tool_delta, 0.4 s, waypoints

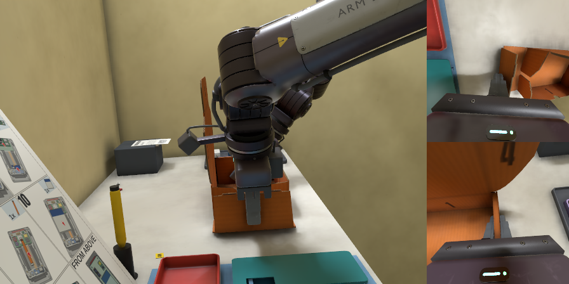R 31 253 913, -66 76 2, 3 0 100, 9. L 44 240 617, 1 95 31, 2 -31 95, 0. Base. Camera 278, -2 19 98, 100 8 0

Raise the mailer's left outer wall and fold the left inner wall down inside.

R499499503501502500498 L500536472530501500500 B500500500
